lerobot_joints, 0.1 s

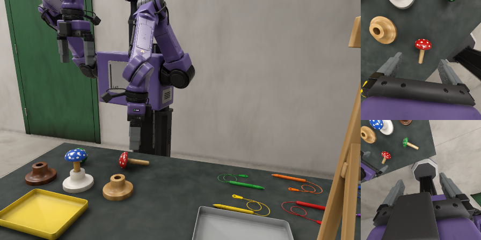R joints 145 11 67 82 107 113 -157, 424 6 324, 0 0 -100, 0 -100 0, 94. L joints 158 -17 -11 115 47 -55 112, 462 248 100, 4 -6 -100, -83 -55 0, 94. Torso joints 648. Camera 1058 631 391, -89 -34 -30, -37 93 5
{"right_j1.pos": 145.3, "right_j2.pos": 11.1, "right_j3.pos": 67.2, "right_j4.pos": 81.8, "right_j5.pos": 107.2, "right_j6.pos": 112.8, "right_j7.pos": -156.6, "right_grip.pos": 100, "left_j1.pos": 157.9, "left_j2.pos": -16.9, "left_j3.pos": -11.2, "left_j4.pos": 115.3, "left_j5.pos": 47.1, "left_j6.pos": -55.4, "left_j7.pos": 111.5, "left_grip.pos": 100, "t1.pos": 648.0}

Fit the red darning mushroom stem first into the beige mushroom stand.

{"right_j1.pos": 145.3, "right_j2.pos": 11.1, "right_j3.pos": 67.2, "right_j4.pos": 82.0, "right_j5.pos": 107.2, "right_j6.pos": 112.7, "right_j7.pos": -156.5, "right_grip.pos": 100, "left_j1.pos": 157.7, "left_j2.pos": -16.7, "left_j3.pos": -10.1, "left_j4.pos": 115.7, "left_j5.pos": 46.6, "left_j6.pos": -54.0, "left_j7.pos": 115.0, "left_grip.pos": 100, "t1.pos": 648.8}
